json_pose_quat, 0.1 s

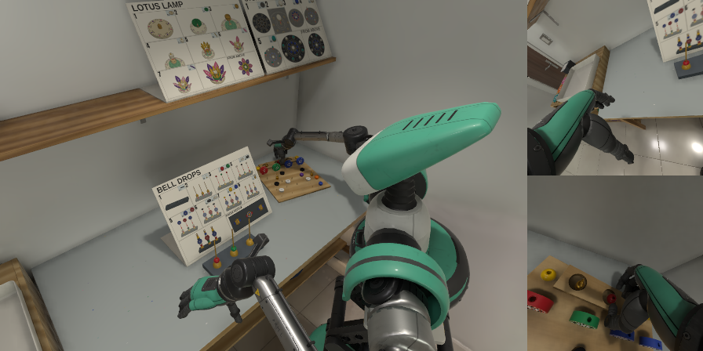R 541 -693 25, 2 -1 -100, 61 -79 2, 18, tips 16 24 106, 17 70 108, 6 44 74, -10 40 65, -22 39 59. L 415 299 231, -1 0 -100, -100 0 1, 96, tips 15 12 123, 21 -106 124, 4 -106 125, -13 -107 122, -28 -104 102. Base. Camera 180 654 883, 26 -78 -56, -95 -31 0
{"right": {"position": [0.541, -0.693, 0.025], "rotation": [0.007, 0.947, 0.322, 0.006], "gripper": 0.018, "thumb": [0.016, 0.024, 0.106], "index": [0.017, 0.070, 0.108], "middle": [0.006, 0.044, 0.074], "ring": [-0.010, 0.040, 0.065], "little": [-0.022, 0.039, 0.059]}, "left": {"position": [0.415, 0.299, 0.231], "rotation": [0.001, 0.707, -0.707, -0.004], "gripper": 0.096, "thumb": [0.015, 0.012, 0.123], "index": [0.021, -0.106, 0.124], "middle": [0.004, -0.106, 0.125], "ring": [-0.013, -0.107, 0.122], "little": [-0.028, -0.104, 0.102]}, "base": [0.000, 0.000, 0.000]}

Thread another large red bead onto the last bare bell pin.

{"right": {"position": [0.541, -0.693, 0.020], "thumb": [0.017, 0.024, 0.106], "index": [0.016, 0.069, 0.107], "middle": [0.007, 0.043, 0.074], "ring": [-0.010, 0.040, 0.066], "little": [-0.021, 0.040, 0.058]}}
